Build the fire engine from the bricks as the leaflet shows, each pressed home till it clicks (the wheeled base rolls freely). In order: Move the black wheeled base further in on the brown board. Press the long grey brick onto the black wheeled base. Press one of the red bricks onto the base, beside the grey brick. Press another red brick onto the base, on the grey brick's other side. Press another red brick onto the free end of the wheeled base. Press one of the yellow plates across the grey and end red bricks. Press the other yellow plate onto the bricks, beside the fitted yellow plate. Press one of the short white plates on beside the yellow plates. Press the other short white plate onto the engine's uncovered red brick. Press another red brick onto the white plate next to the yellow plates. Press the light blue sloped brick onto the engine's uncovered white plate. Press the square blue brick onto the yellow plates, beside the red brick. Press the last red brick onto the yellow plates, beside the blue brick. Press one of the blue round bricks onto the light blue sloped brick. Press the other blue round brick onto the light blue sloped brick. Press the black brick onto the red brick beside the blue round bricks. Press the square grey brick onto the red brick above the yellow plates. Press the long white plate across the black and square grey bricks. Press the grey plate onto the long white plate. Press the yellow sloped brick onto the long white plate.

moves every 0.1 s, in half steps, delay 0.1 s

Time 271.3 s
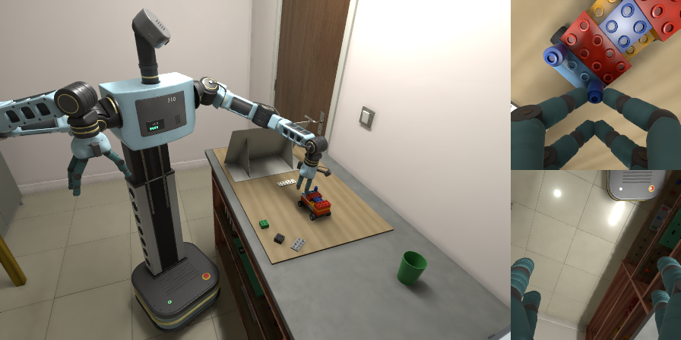C533 R401613409500600500571500570112t519434631i519566631m481566631r481434631e329581419 L560682505490599509467505406010t518512630i519486630m481494630r481504631e514622557

hold
hold
L500506502500500502500
L500504502
L500502502
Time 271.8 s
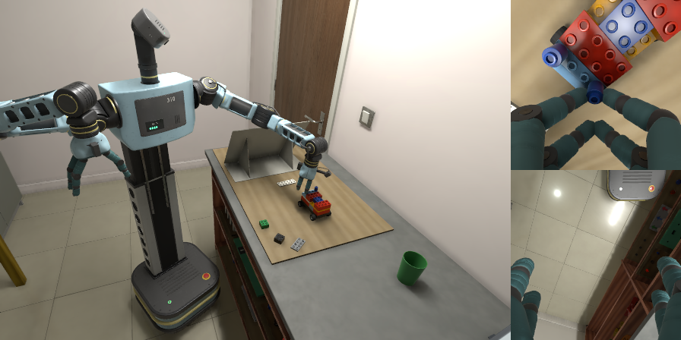C533 R401613409500600500571500570112t519434631i519566631m481566631r481434631e329581419 L560682505490599510467506406009t518512630i519486630m481494630r481504631e514622556

L499500504
hold
hold
hold
hold
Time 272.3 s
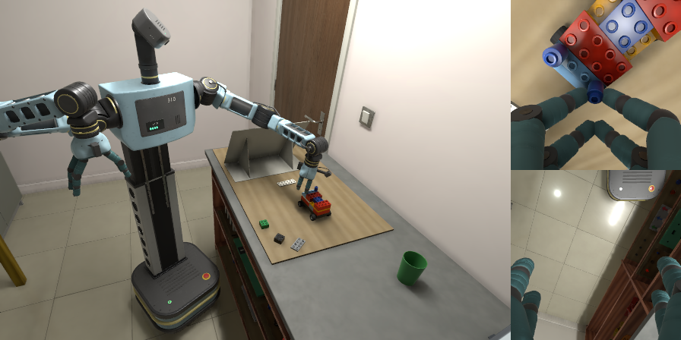C533 R401613409500600500571500570112t519434631i519566631m481566631r481434631e329581419 L560682505490599510467506406010t518512630i519486630m481494630r481504631e514622556

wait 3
L500500502t500493497i500511496m500511495r500489494
L500498502t500499499i500502499m500502499r500498499
L500496502t500502500i500498500m500498500r500502500
L500492502t500504500i500496500m500496500r500504500
L498480502t500508500i500492500m500489500r500511500
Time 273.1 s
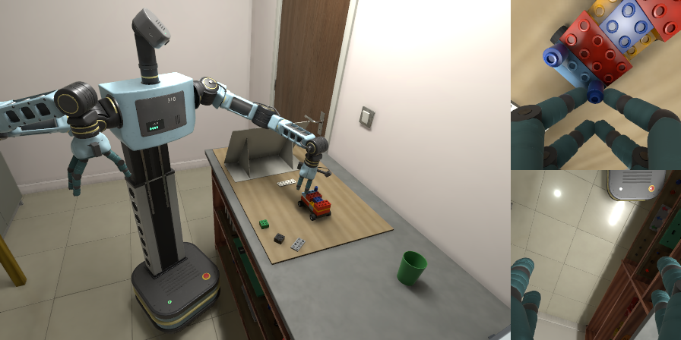C533 R401613409500600500571500570112t519434631i519566631m481566631r481434631e329581419 L560682505489599510467506406011t518513630i519485631m481493631r481505631e514622556

L492472499500498500500t500522500i500479500m500477500r500525500
L468482488495486503500t500519500i500482500m500476500r500526500
L440500474490472508500t500513501i500487500
L404522457490450512500i500495500m500490500
L378536444493434515500
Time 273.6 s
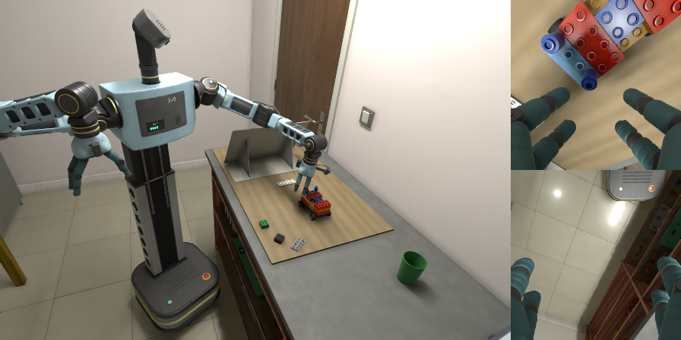C533 R401613409500600500571500570112t519434631i519566631m481566631r481434631e329581419 L558679504489599508470504405049t518533630i519468631m481472631r481528631e514622558

L363544429497424516500
L361544417499420516500
L380538392497418518500e469556460
L407534366495416517500
L507498505500500500500
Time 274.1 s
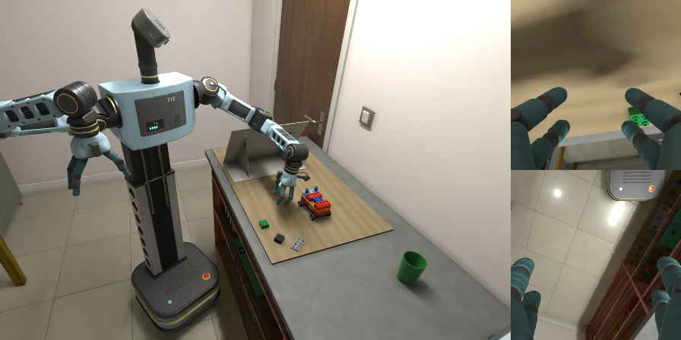C533 R401613409500600500571500570112t519434631i519566631m481566631r481434631e329581419 L534686490480598497515500401053t518535631i519465631m481465631r481535631e511629560

hold
R505496507
hold
L501502504
L503502505
Le506490499
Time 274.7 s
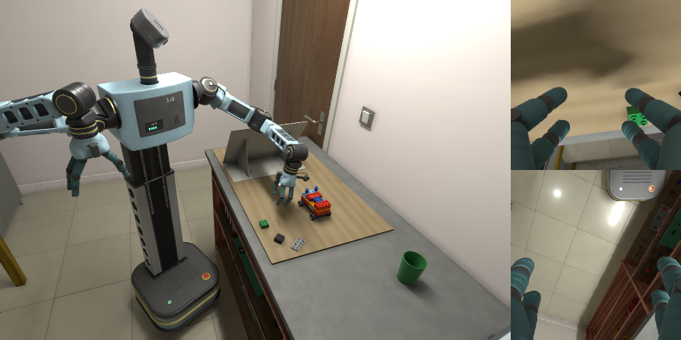C533 R400613409500600500571500570112t519434631i519566631m481566631r481434631e329580418 L535685490480598497515500401053t518535631i519465631m481465631r481535631e511629560

hold
Le512478502
hold
hold
hold
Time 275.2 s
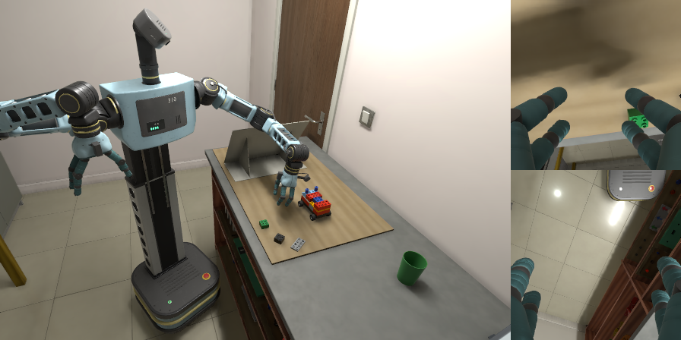C533 R402613409500600500571500570112t519434631i519566631m481566631r481434631e329581419 L536686491480598497515500401053t518535631i519465631m481465631r481535631e512627561

hold
hold
Le510480500
Le518460501
Le524442501
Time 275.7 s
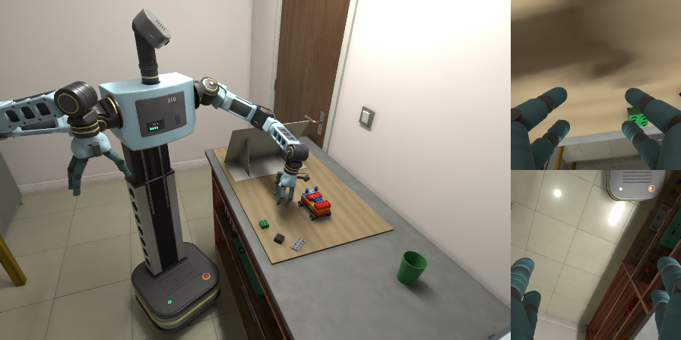C533 R401613409500600500571500570112t519434631i519566631m481566631r481434631e329581419 L535686491480598497515500401053t518535631i519465631m481465631r481535631e512626561

Le522438500
Le521436496
Le521434488
Le516434489
Le513436484
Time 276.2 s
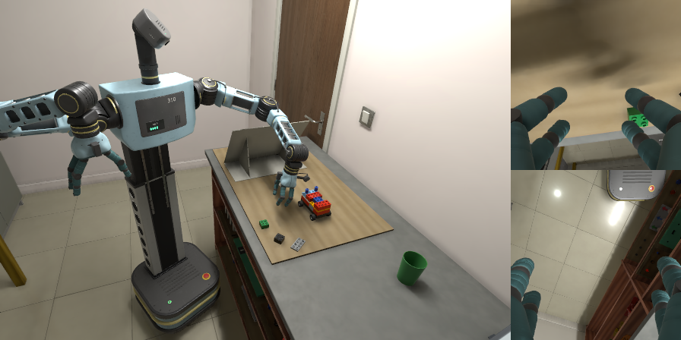C533 R401613409500600500571500570112t519434631i519566631m481566631r481434631e329581419 L535686491480598497515500401053t518535631i519465631m481465631r481535631e517614561

Le512438478
L497500504e508434477
Le508440471
L499498504e505448472
hold
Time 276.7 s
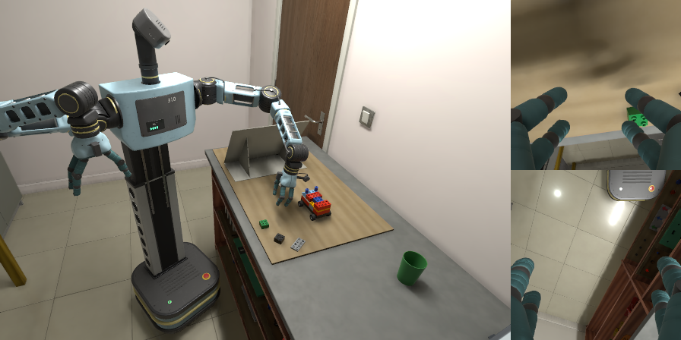C533 R401613409500600500571500570112t519434631i519566631m481566631r481434631e329581419 L535686491480598497515500401053t518535631i519465631m481465631r481535631e519601557

hold
hold
hold
hold
L495502473500488502500
L491504441499472506500
